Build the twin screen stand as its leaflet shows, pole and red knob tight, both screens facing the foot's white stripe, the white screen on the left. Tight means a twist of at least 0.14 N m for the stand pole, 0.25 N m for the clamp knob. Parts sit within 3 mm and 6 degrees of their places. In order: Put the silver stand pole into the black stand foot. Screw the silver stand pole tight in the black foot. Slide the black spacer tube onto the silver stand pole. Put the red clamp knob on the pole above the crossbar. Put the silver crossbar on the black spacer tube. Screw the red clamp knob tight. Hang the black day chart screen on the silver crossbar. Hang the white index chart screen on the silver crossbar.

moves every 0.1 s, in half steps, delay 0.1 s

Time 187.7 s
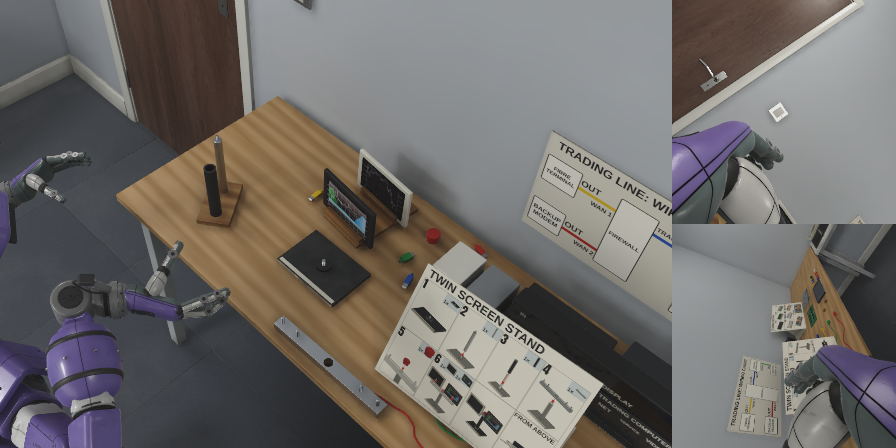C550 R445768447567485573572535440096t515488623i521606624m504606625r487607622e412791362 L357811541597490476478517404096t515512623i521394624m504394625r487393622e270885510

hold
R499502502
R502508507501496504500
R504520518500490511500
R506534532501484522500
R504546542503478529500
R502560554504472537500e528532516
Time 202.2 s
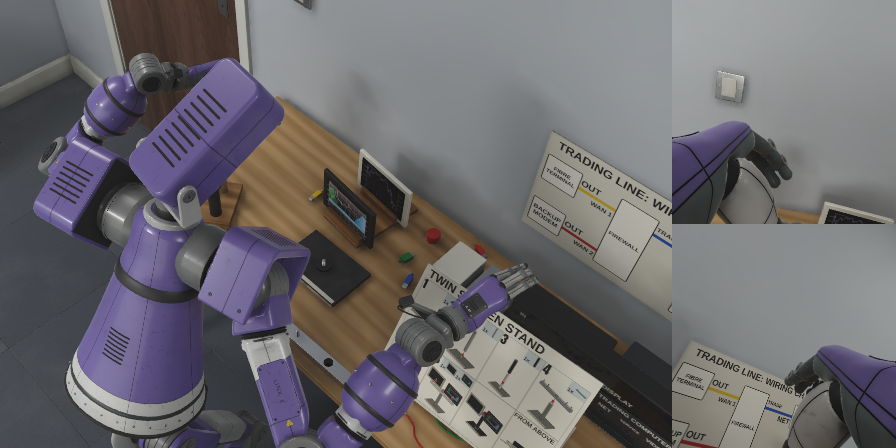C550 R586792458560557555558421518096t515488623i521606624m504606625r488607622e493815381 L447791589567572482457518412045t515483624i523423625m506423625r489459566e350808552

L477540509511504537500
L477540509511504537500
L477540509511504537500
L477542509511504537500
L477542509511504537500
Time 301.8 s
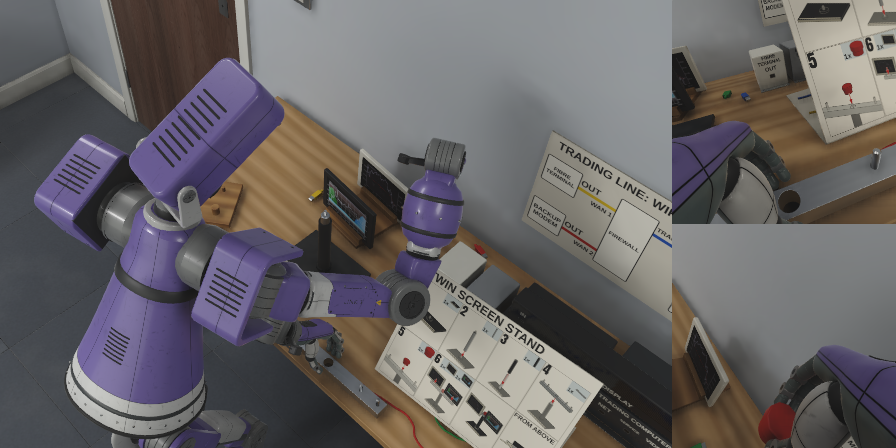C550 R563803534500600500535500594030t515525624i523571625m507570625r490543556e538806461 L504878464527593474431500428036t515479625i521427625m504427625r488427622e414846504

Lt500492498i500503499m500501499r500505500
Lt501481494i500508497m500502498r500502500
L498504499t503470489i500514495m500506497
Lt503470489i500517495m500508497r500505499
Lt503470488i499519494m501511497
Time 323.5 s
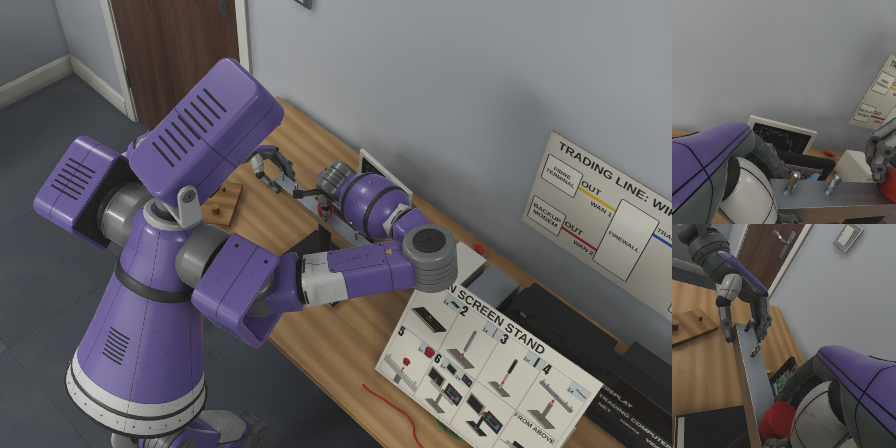C550 R501823534500600499510501599032t516525624i524572625m506571625r490543557e546760453 L475833561558558442430500429028t515475624i521432625m504432626r488437621e360823547

R497500500501614498500e472486604
R497500500501618498500t500505499i499495499m501496499 Le500500500
R497502500501618498500e451490620
R498502499500616497500t500505499m501497499e441488614
R497500500500618497500m500498499r500500501e431456601
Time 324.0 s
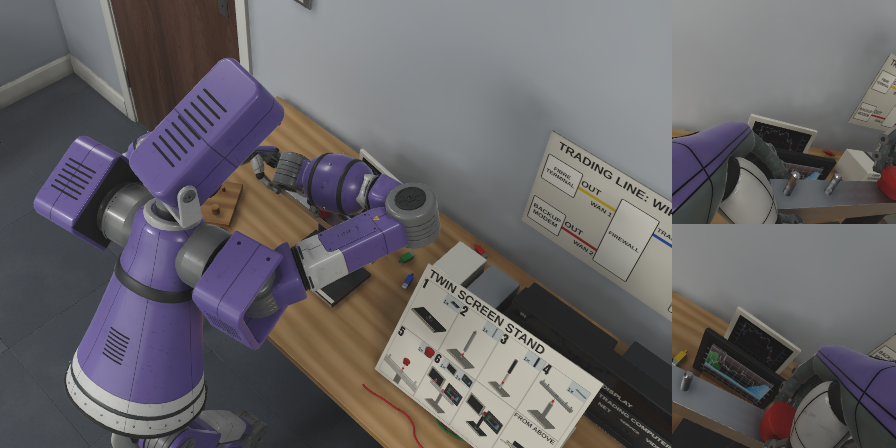C550 R500823534499600500590501544032t516524624i524571625m506570625r490543556e537757479 L475833561558558442430500429028t515475624i521432625m504432626r488437621e360823547

R499500502500618497500e419434586
R500498500500606497500t501506499i499495499m500497499e427438564 Le498494499
R500498500498564499500t501508498
Rr500500499
Ri499495499
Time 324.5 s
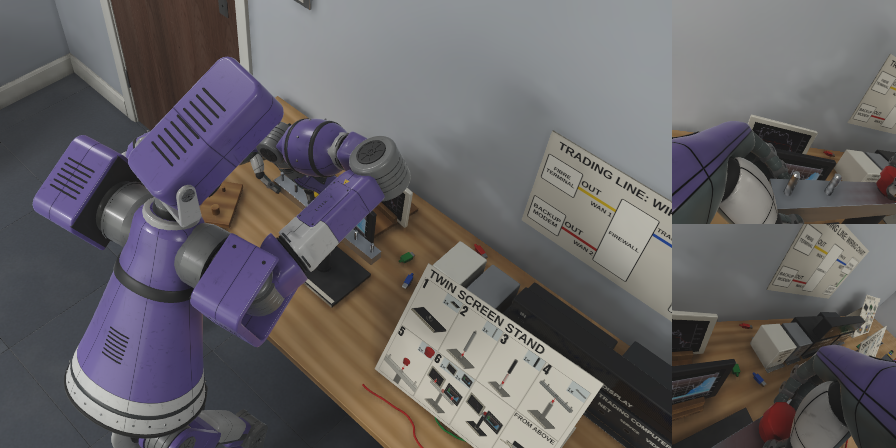C550 R500823534499600500597501476032t516524624i524571625m506570625r490543557e525748493 L475833561558558442430500429028t515475624i521432625m504432626r488437621e360822547

Rt501509498i499494499m500496499
Rt501506499i499496499m500498499
Rt500501500i500499500m500499500
Rt500499500i500501500m500501500r500500501
Rt500499500i500502500m500502500
Rt500498500i500502500m500503500
Rt500498500i500503500m500503500
Rt500497500
Rt500497500m500502500r500498503
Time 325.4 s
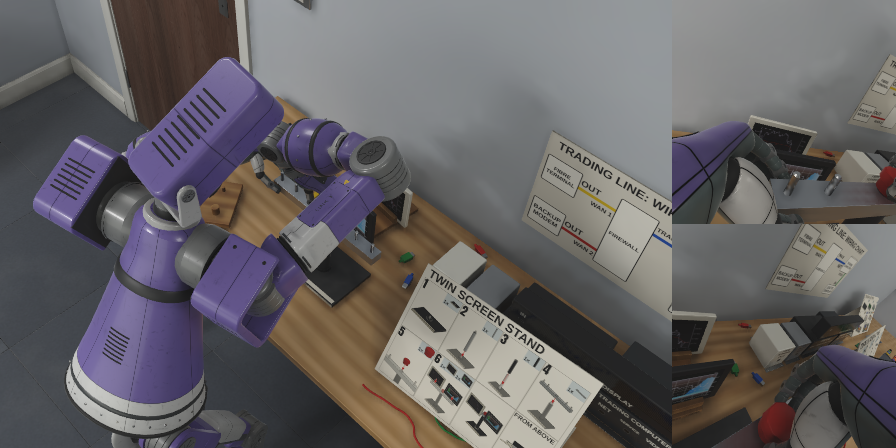C550 R500823534500600500597500477040t516520624i524575625m506574625r490543557e525747493 L475833560558558443430500429028t515475624i521432625m504432626r488437621e360822547

Rr500499505
Rt499499500r500499505
R500500500500486500500r500499505
R500502500500446500500r500499504e513486477
R501500498500406500500r500499503
R503500497500388500500e546488431 Lt500491498i499505499m501505498
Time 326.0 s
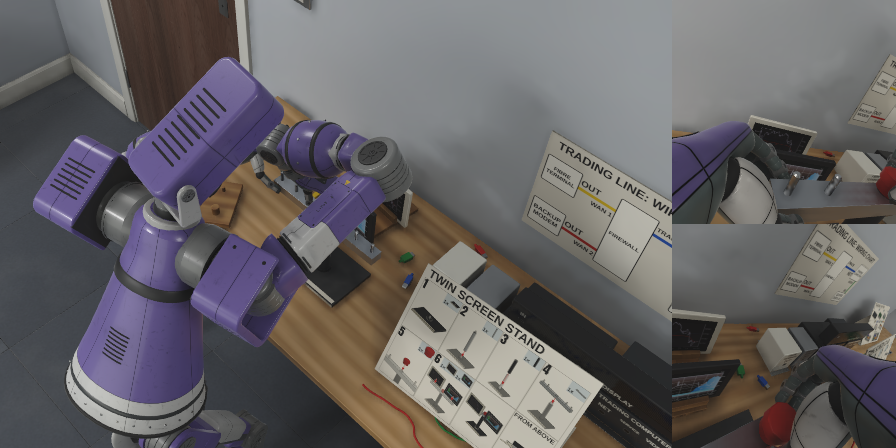C550 R500824534500600499600500501042t515518624i524575625m506575625r490541565e528746488 L475833561558558442430500429028t515475624i521432625m504432626r488437622e360823547

R501498498502384501500
R501500498502384501500m500501500e557502399
R501500498502384501500
R501500498502384501500e547514386
R501500498502386501500
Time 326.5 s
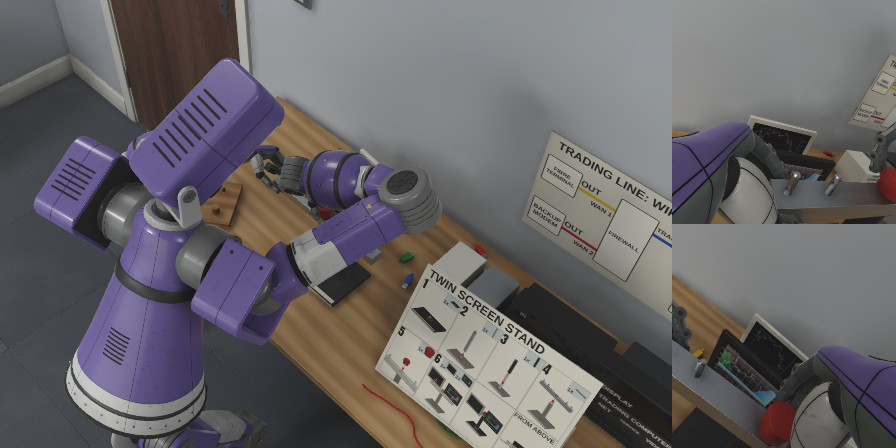C550 R500824534500600499551501586043t515518624i524575625m506576625r490540566e541747463 L475832561558558442430500429028t515475624i520432625m504432625r488437621e360823547

R500498500502402501500
R502500501502416501500
R502500501499424502500e500486474
R503500503502428501500e501496486
R503498505502434501500e511530493
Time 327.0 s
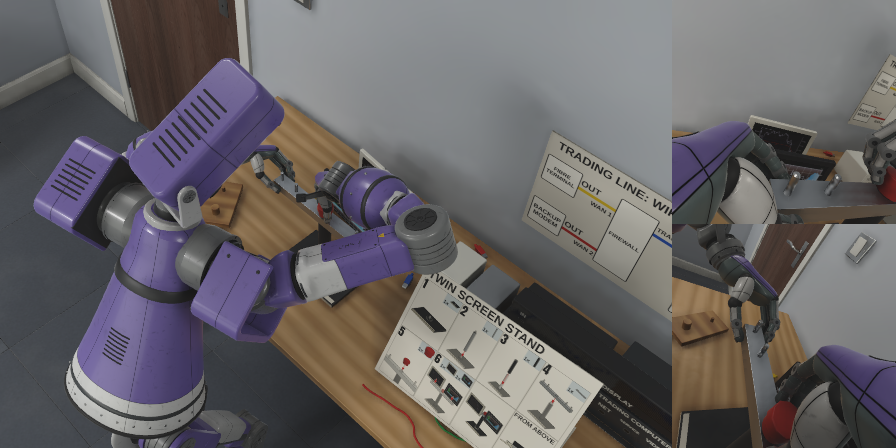C550 R500823533501600499472501596043t515518624i524575625m506576625r490540566e543747451 L475833560558558442430500429028t515475624i520432625m504432625r488437621e360823547

R503500503500436500500e519560495
R503502500500428500500e518578507 Le500500500
R500500500500416500500e512580523
R500500500499406502500e503574547
R499500502499396502500
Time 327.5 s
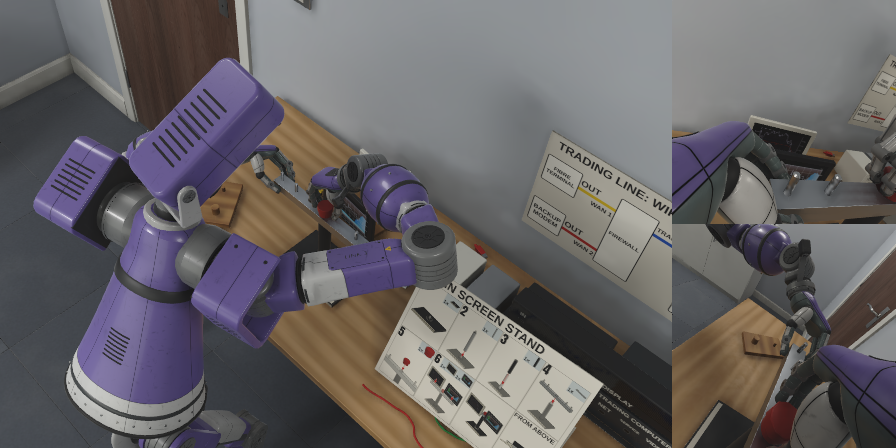C550 R501823534501600500420501560043t515518624i524575625m506576625r490540566e547764455 L475832560558558443430500429028t515475624i520432625m504432625r488437622e360823547

R500502503500386500500
R500500503500384500500e470512597
R499502502500384500500t500503500i500497500m500497500
R499500502501380498500t500505500i500496500m500496500e452498603
R499502502500382497500i500496500m500496500
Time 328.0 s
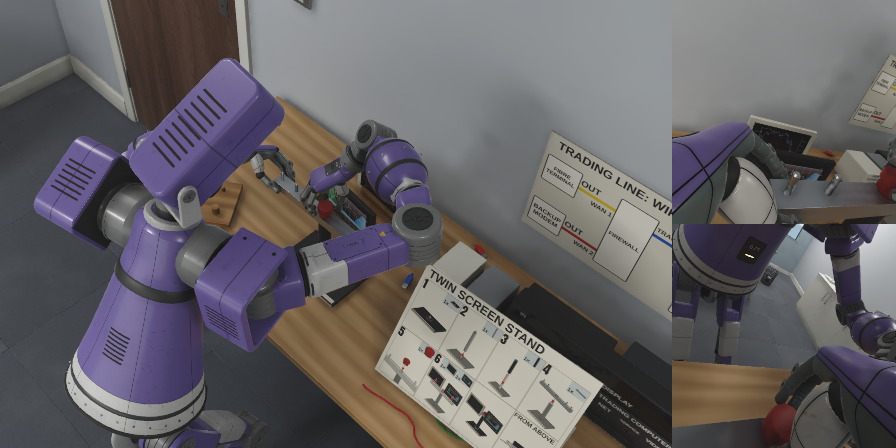C550 R501823534499600501406499466040t515519624i524574625m506575625r490540566e540769478 L475833560558558443430500429028t515475624i520432625m505432625r488437621e360823547

R500500503501382496500t501500500i500500501m500499500e447490584
R499502502498402496500t500504499i500499500m500499500e454478563
R500498500498484496500t500510498i499496499m500497499r500500497e486474517
R503498500500564497500t501517496i499493498m500494498
R505502497500608497500r500500497
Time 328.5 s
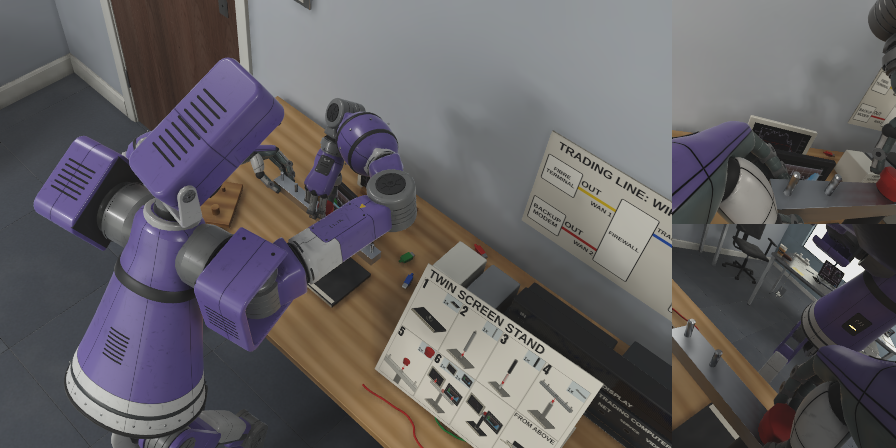C550 R500823534499600500442499419033t514523624i524571625m506571624r490540564e534766487 L474832561558558442430500429028t515475624i520432625m505432625r488437621e360823547

R504500495500618497500t503517497i499492499m500494499r500500497
R503500497500620497500t505516497e549498405
R503500497500620500500r500500497
R501502496500620500500t505513497i499494499m499496499r500501497e535482397
R501502496500618500500t505509498i500496499m500497499
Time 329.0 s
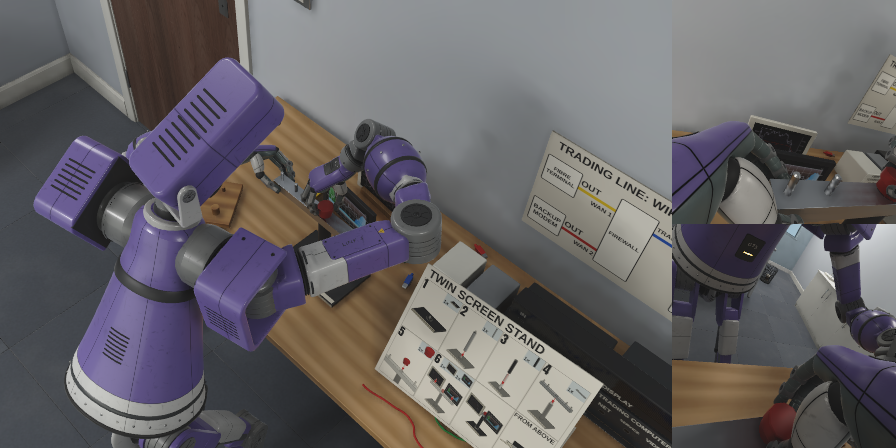C550 R501823534500600500400500508031t513524624i524570625m506570625r490540560e545766464 L475833561558558442430500429028t515475624i520432625m505432625r488437621e360823547

R501502496500606500500t505506499i500497499m500498500r500501498
R501502496500600500500t505504499i500497499m500499500r500501498e506468438
R499502494500590500500t504503500r500501499
R498502496500584500500t503504499i499495499m500497499r500501500
R498502496500580500500t501507499i499494499m500495499e500490482 Le500500500
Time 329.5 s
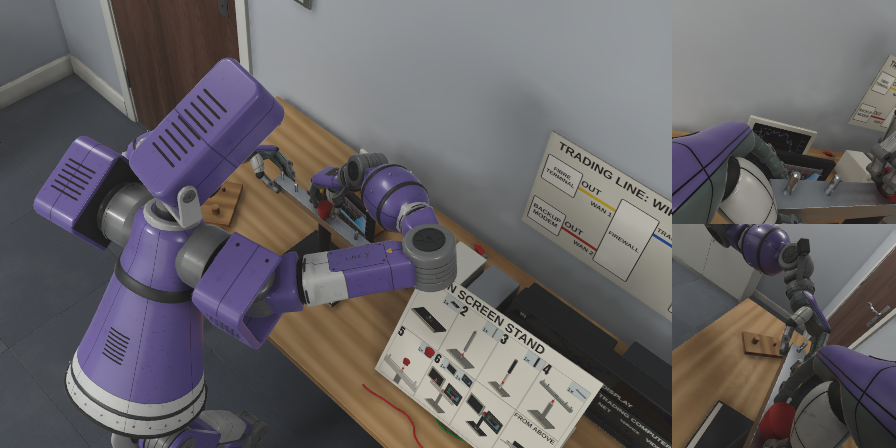C550 R501823534500600499442501582032t517524624i524572625m506572625r490542557e547759450 L474832560558558442430500429028t515475624i520432625m505432625r488437622e360823547

R500502497501580498500t501508498i499494499m500494498r500501500
R500502497501586498500t501509498i499493499r500501499
R498502499503588500500t501508498m500493498
R500502500503598500500
R500502500501608498500t500507499e477486592
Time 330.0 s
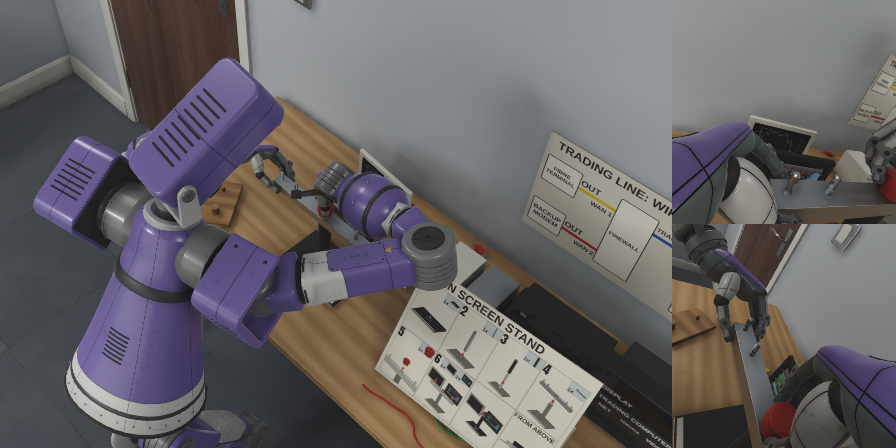C550 R500824534500600499511501599031t517525624i524571625m506572625r490543556e546759455 L474833561558558442430500429028t515475624i520432625m505432625r488437621e360823547

R500500500500620500500 Le501502498
R500500500501618498500e455488618
R498502499500620497500t499507498i499495499m500496499
R498500499500620497500i499497499e436478607
R498502499498616499500t499506498m500497499e428448588
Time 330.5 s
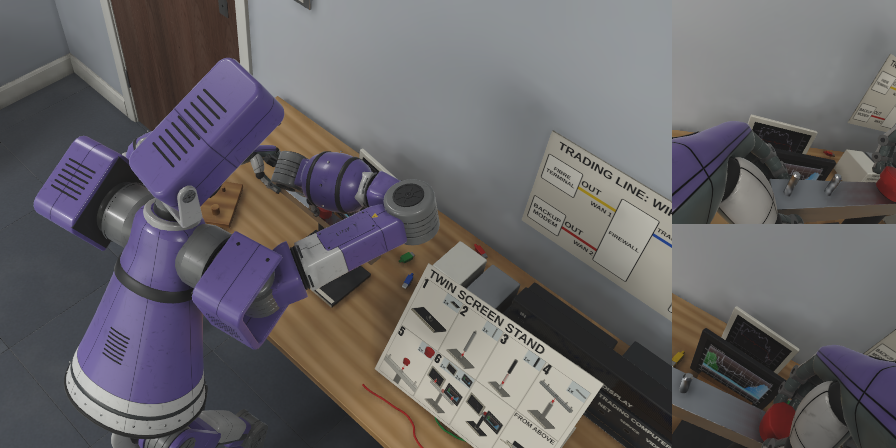C550 R500824534499600500591501542032t517524624i524571625m506571625r490543556e535756483 L475833561558558442430500429028t515475624i520432625m505432625r488437621e360823547

R501500498498616499500t499506499i499496499e422432573
R501500498500582497500t499509498i499494499m500495498
R501500498500536497500t499514497i499493499m499494498e478484521
R500502497t501514497
hold
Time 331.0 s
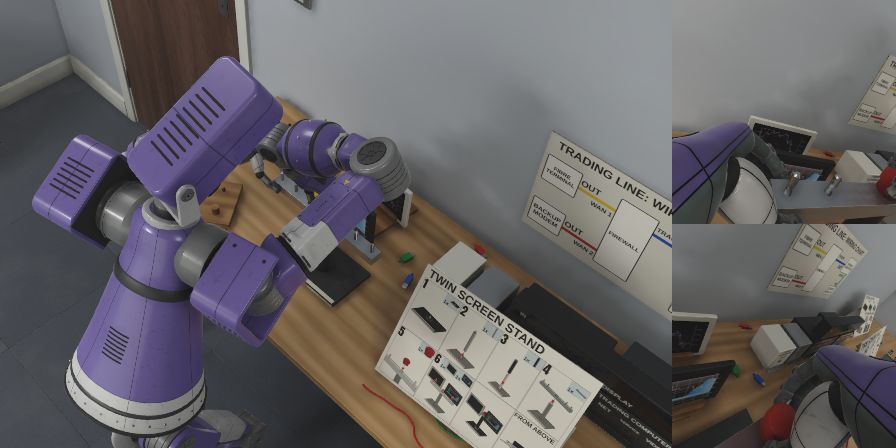C550 R500824534500600500597500476031t515524624i524570625m506570624r490543556e525748493 L475833561558558442430500429028t515475624i520432625m505432625r488437621e360822547

Rt501511498i499495499m500496499
Rt500504500i500498500m500498500
Rt500499500i500500499m501500500
Rt500499500i500501500m500501500
Rt500498500i500502500m500502500
Rt500498500i500502500m500503500
Rt500497500i500503500
hold
Rm500501500r500498504
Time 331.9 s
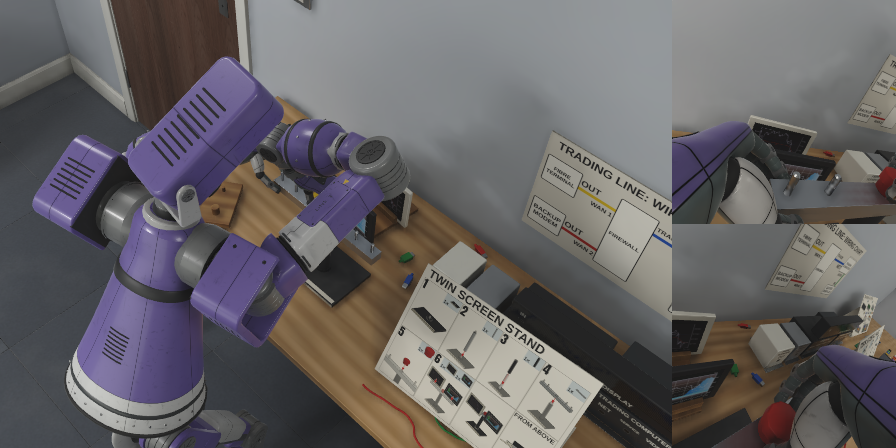C550 R500824534500600500597500476040t516519624i524574625m506573624r490543556e525748493 L475832560558558442430500429028t515475624i520432625m505432625r488437621e360822547

Rt500499500m500502501r500497506
R502500501500498500500i499501500r500497507
R502500501500464500500t499499500r500499505
R500500500500418500500m500501500r500500504e527484460
R500500497500390500500
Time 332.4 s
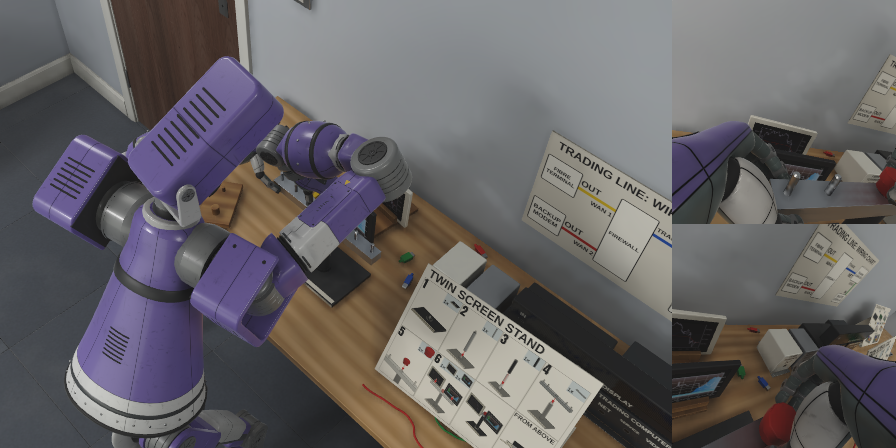C550 R500824534500600500600500502042t515518624i523575625m506575625r490540565e527746490 L475833561558558442430500429028t515475624i520432625m505432625r488437621e360823547

R501500496500384500500e553490419
R501496498502384501500
R500500500500382503500e560508389
R501500498499384502500
R501498498500386500500e540514391
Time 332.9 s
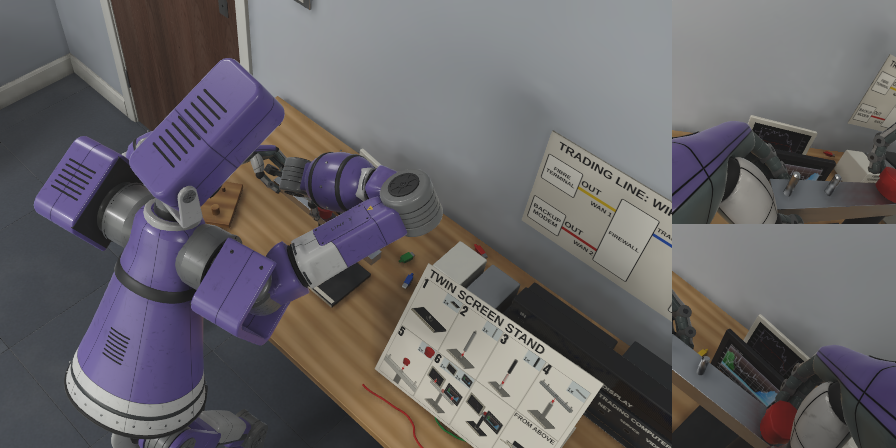C550 R500824534500600499550501587043t515518624i523576625m506576625r490540566e540747465 L475832560558558443430500429028t515475624i520432625m505432625r488437621e360823547

R503500500502394501500
R503500500500410503500
R502500501500422503500e503488464
R503498503500428503500
R502498504502432501500e508518491
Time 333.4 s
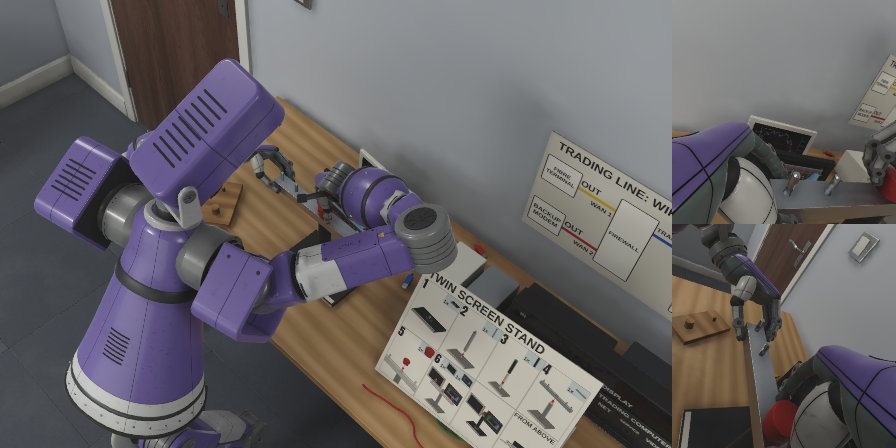C550 R500824533501600499472501596043t515518624i523576625m506576625r490540566e543746451 L475832561558558443430500429028t515475624i520432625m505432625r488437621e360823547

R503500503502434501500e517554495 Lt501490498i501505499m499504499
R503502500500430500500e523576501
R502500501500422500500e515584517
R500500500500412500500e508580535
R500500500502398501500
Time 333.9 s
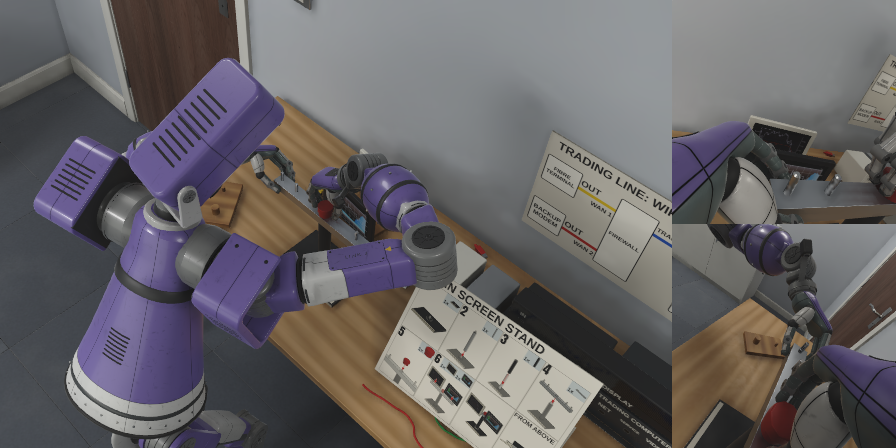C550 R501824534501600499419501559043t515518624i523576625m506576625r490540566e547764454 L475833560558558443430500429028t515475624i521432625m503432625r488437621e360823547

R499500502502390501500 Lt501491498i500504499
R500500503500384500500e473516597
R500502503498382499500t500501500m500499500
R497500503498382499500t500505500i500496500m500495500e455502603
R497502500498380499500
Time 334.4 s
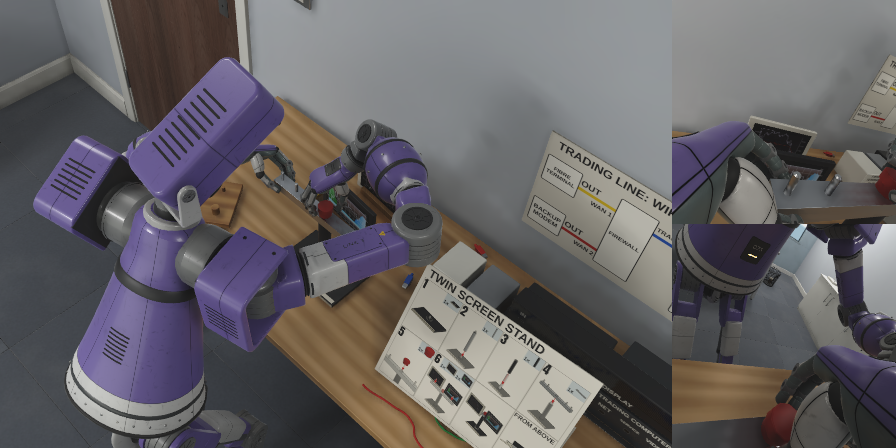C550 R501824534499600500407499463040t515519624i523575625m506575625r490540566e540770476 L475833560558558443430500429028t515475624i521432625m503432625r488437622e360823547

R499500502500382497500t500504500i500496500m500495500e448492586
R500500503501386496500t500501500i500501500m500500499e449482572
R500500503501450496500t500506499i500499500m500499499r500500499e473470533
R500500500498536496500t501513497i500496499m500496498r500500497
R504500498500598497500t501517496i500493499m500494499
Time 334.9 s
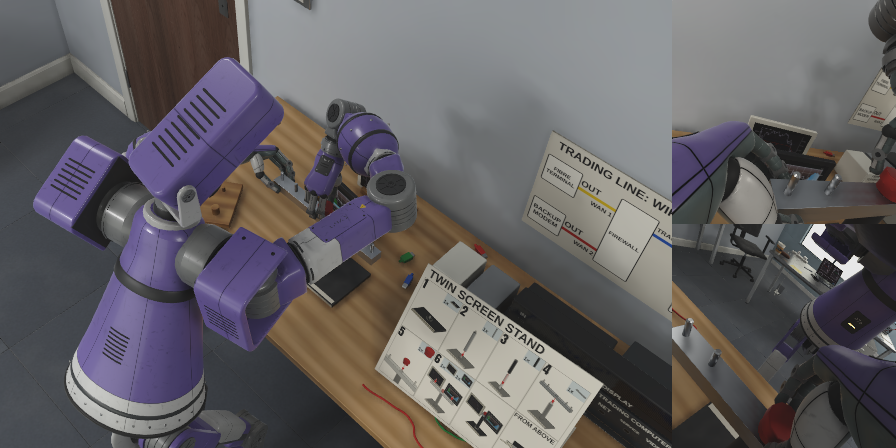C550 R500824535499600500440500420033t514523624i523571625m506570624r490540565e533766488 L474832561558558442430500429028t515475624i521432625m503432625r488437621e360823547

R504500495498616499500r500500497
R504500495498618499500t504516497i499493499m500494499r500500497e551500405
R501500496498618499500t505515497
R501500496501620498500t506513498i499494499r500500497e539486395
R501500496501618498500t506511498i499496499m500495499
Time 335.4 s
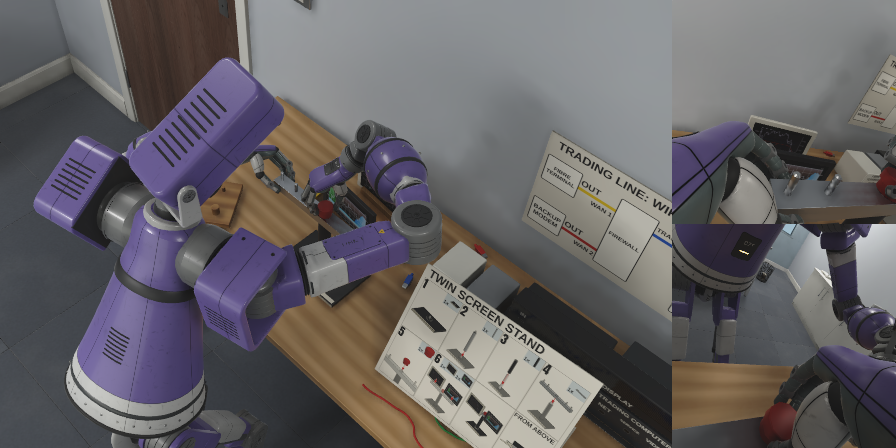C550 R501824534501600500400501510031t513524624i523571625m506570624r490540560e544767466 L475833561558558442430500429028t515475624i521432625m503432625r488437621e360823547

R501500496500612500500t505508498m500496499r500501497e521476408
R501502496500602500500t504506499i500497500m500497500
R499502494500592500500t504505499e503462448
R499502494502584501500r500501499
R497502495500580500500m500496499e502482476
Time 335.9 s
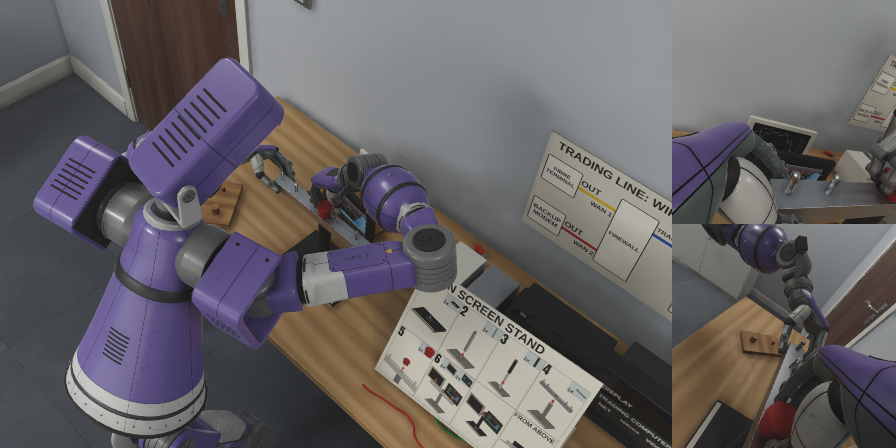C550 R501824534500600499443501582032t515524624i524572626m506571625r490542557e547759450 L475833561558558442430500429028t515475624i521432625m503432625r488437621e360823547

R497502495500580500500t502504500r500501500e503512490 Le502506501
R497502497501586498500i499496499m500496499
R498502499501592498500r500500501
R498502499501602498500t501503499i499497499
R498502499501610498500t501502499m500496499r500499502
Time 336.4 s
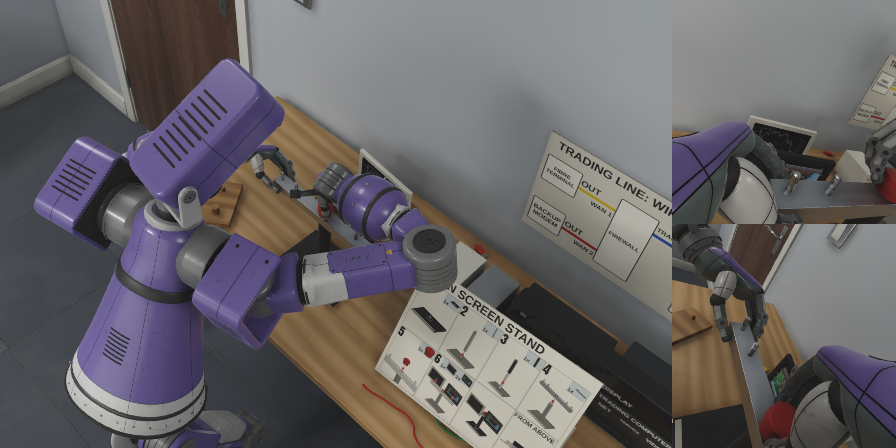C550 R500824534500600499517501599032t517525624i524572625m506572625r490542558e546761454 L475832560558558443430500429028t515475624i521432625m503432625r488437621e360824547

R498502499501618498500i499498500
R499500502501620498500t499504499i499496499m500495498e457494622
R499500502500618497500t499508499i499494499m499493498r500501499e446488621
R497500500500618497500t499510498i499493499m499493498r500501498e432462612
R497502500500618497500t500512498e424436596
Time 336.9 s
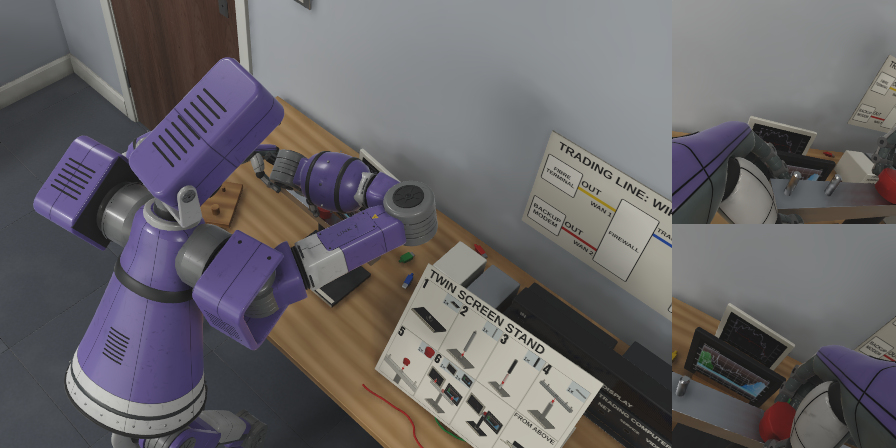C550 R500824534499600499593502536032t516524624i523571625m506570625r490542558e536757482 L475833560558558442430500429028t515475624i521432625m503432625r488437621e360823547

R500500500500616497500t501510498r500501498e421432578
R500500500500590497500t501509498i500495499e441452553
R500500500500546497500t501508498m500495498
R501500498t500507499i500496499m500496499
Rt501506499i499497499
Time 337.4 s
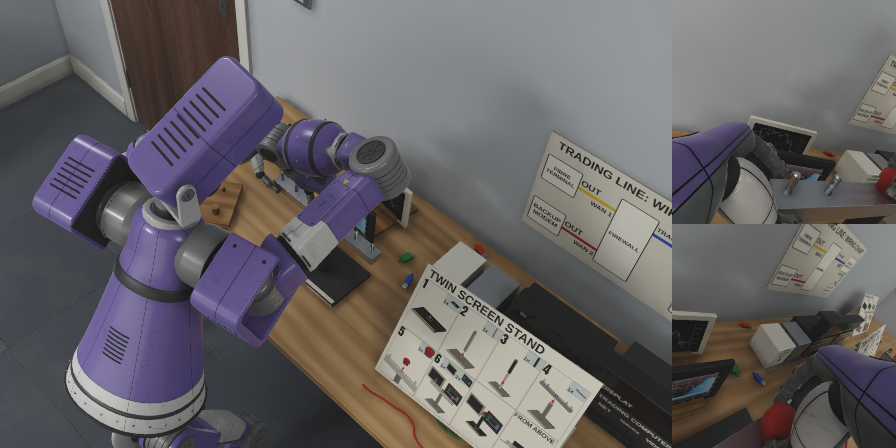C550 R500824534500600500597500476032t515524624i524571625m506570625r490543556e525748493 L475833561558558442430500429028t515475624i521432625m503432625r488437621e360823547

hold
Rt500503500i500499500m500499500
Rt499500500i501500500m500501500
Rt500499500i500501500
Rt500499500i500502500m500502500
Rt500498500i500502500m500503500
Rt500497500i500503500m500504500
hold
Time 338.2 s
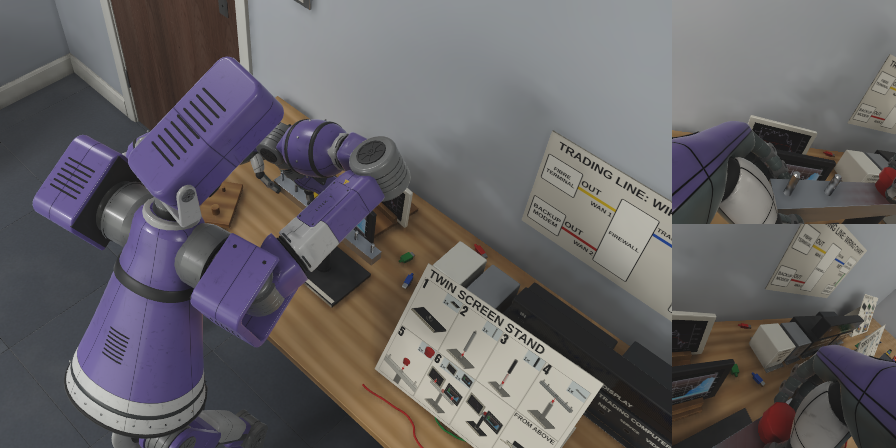C550 R500824534500600500597500476038t515520624i524574625m506573625r490543556e525748493 L475833560558558443430500429028t515475624i521432625m503432625r488437621e360823547

Rt500498500r500499503
Rr500498506
Rt500499500m500501500r500497507
R500500500500472500500r500498506
R500500500499428502500i500501500r500499504e523484465
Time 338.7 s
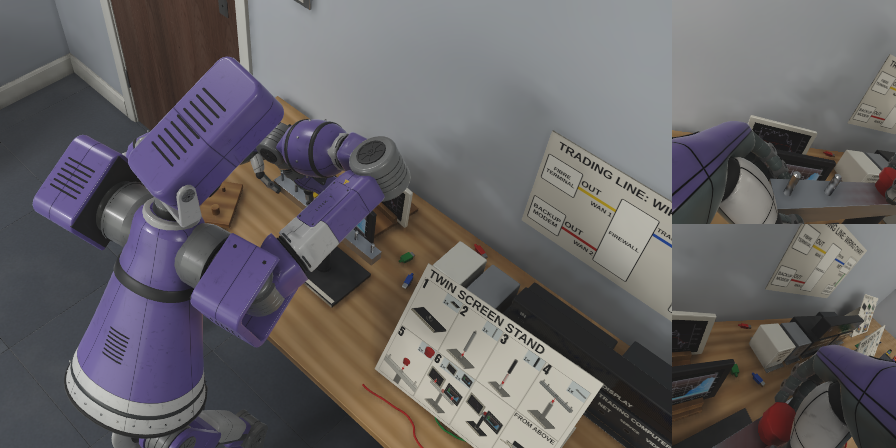C550 R500824534500600500598500483042t515518624i524575625m506575625r490540563e525748492 L475833561558558442430500429028t515475624i521432625m503432625r488437621e360823547

R501500498499394502500
R501500498500382500500e549486424
R501496498502382501500
R501500498502384501500e559504393 Li499505499m501505498
R501502498502384501500
